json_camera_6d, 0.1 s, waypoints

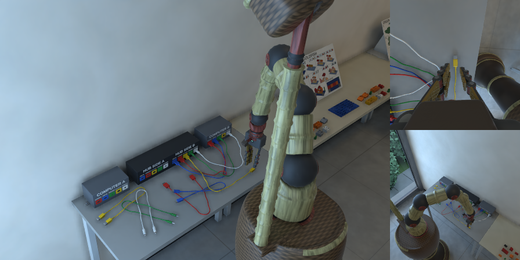R 281 159 2038, -3 79 61, 72 44 -54, 27. Base. Camera 1423, 3 -79 -61
{"arm": {"position": [0.281, 0.159, 2.038], "rotation": [0.692, -0.425, 0.584, 0.721, 0.439, -0.536], "gripper": 0.027}, "base": [0.000, 0.000, 0.000]}

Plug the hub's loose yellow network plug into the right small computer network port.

{"arm": {"position": [0.281, 0.172, 2.047], "rotation": [0.692, -0.424, 0.584, 0.721, 0.439, -0.536], "gripper": 0.027}, "base": [0.000, 0.000, 0.000]}
